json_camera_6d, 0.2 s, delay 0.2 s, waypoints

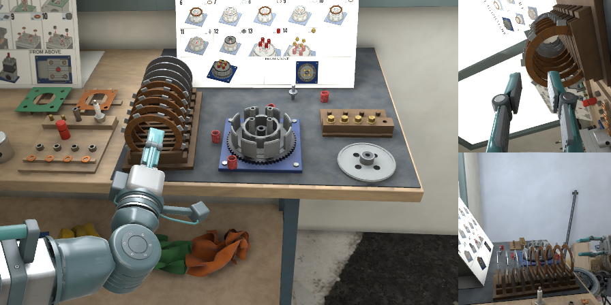R -131 -11 741, 1 -67 75, -33 70 63, 33. Base. Camera 581, -5 -75 -66
{"arm": {"position": [-0.131, -0.011, 0.741], "rotation": [0.943, 0.256, 0.213, -0.333, 0.701, 0.631], "gripper": 0.033}, "base": [0.000, 0.000, 0.000]}

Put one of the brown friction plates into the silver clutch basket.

{"arm": {"position": [-0.126, -0.038, 0.759], "rotation": [0.943, 0.256, 0.213, -0.333, 0.701, 0.631], "gripper": 0.033}, "base": [0.000, 0.000, 0.000]}
